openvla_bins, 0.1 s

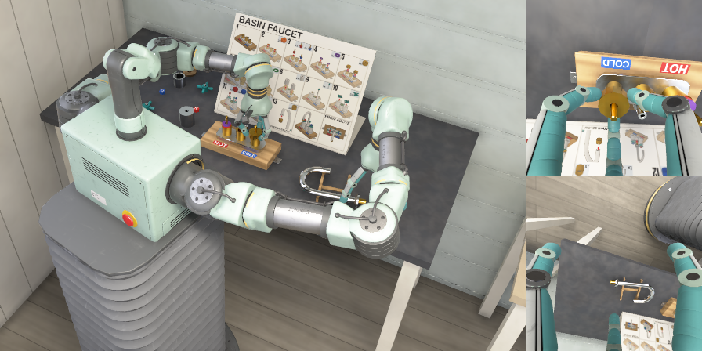R 272 35 1532, -4 71 71, -80 -45 41, 142, tips 0 -82 147, 71 41 147, -71 41 147. L -24 -137 1938, -4 71 71, -99 8 -14, 40, tips 0 28 146, 25 -14 146, -24 -14 147. Base. Camera 2205, 3 -71 -71

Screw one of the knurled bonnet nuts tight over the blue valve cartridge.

128 128 128 128 128 128 255 128 128 128 128 128 128 128 128 128 128 128 128 128 128 128 39 128 125 127 125 130 126 132 130 126 128 128 128
